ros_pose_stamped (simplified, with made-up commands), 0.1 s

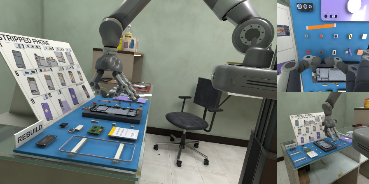R 563 121 54, 0 0 -100, -97 -23 0, 8, tips 0 -17 158, 30 123 158, 0 15 160, -30 123 158. Base. Camera 192 749 240, 34 -92 -21, -93 -37 10
pose: {position: {x: 0.5627, y: 0.1213, z: 0.0545}, orientation: {x: 0.783, y: -0.622, z: -0.001, w: 0.002}}
gripper: {position: 0.0082}
thumb: {thumb_x: 0.0000, thumb_y: -0.0166, thumb_z: 0.1577}
index: {index_x: 0.0303, index_y: 0.1232, index_z: 0.1584}
middle: {middle_x: 0.0000, middle_y: 0.0148, middle_z: 0.1601}
ring: {ring_x: -0.0303, ring_y: 0.1233, ring_z: 0.1584}
base: {forward: 0.0000, left: 0.0000, turn_left: 0.000}

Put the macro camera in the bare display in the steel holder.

pose: {position: {x: 0.5679, y: 0.1174, z: 0.0461}, orientation: {x: 0.795, y: -0.607, z: 0.001, w: 0.002}}
gripper: {position: 0.0085}
thumb: {thumb_x: 0.0000, thumb_y: -0.0168, thumb_z: 0.1577}
index: {index_x: 0.0303, index_y: 0.1251, index_z: 0.1565}
middle: {middle_x: 0.0000, middle_y: 0.0151, middle_z: 0.1603}
ring: {ring_x: -0.0303, ring_y: 0.1251, ring_z: 0.1565}
base: {forward: 0.0001, left: 0.0000, turn_left: 0.000}
